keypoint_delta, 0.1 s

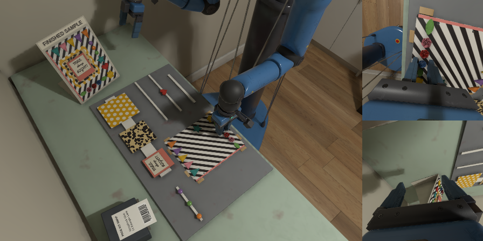R -224 738 934, -30 93 -22, 59 0 -81, 94. L 154 864 512, 0 100 0, -80 0 -60, 27. Base. Camera 1692, 0 84 54, 100 0 0

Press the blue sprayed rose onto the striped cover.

R500500500 L500492500493500495506501505 B500500500
